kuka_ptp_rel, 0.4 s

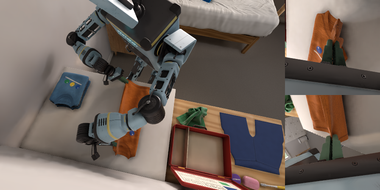R joints 80 24 -82 122 84 -62 49, 248 68 67, -41 58 -71, 47 -53 -71, 3. L joints 121 28 -116 66 93 -99 75, 569 332 93, -27 42 -87, 57 -65 -50, 4. Torso joints 419. Base. Camera 554 485 915, -34 -28 -90, -72 70 5

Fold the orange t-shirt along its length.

R: PTP_REL {A1 -0.66, A2 1.75, A3 -0.26, A4 -0.94, A5 0.03, A6 -0.01, A7 -0.78}
R: GRIP(0.0)
L: PTP_REL {A1 -3.48, A2 -5.23, A3 0.76, A4 -8.10, A5 -0.39, A6 1.10, A7 -4.21}
L: GRIP(1.4)
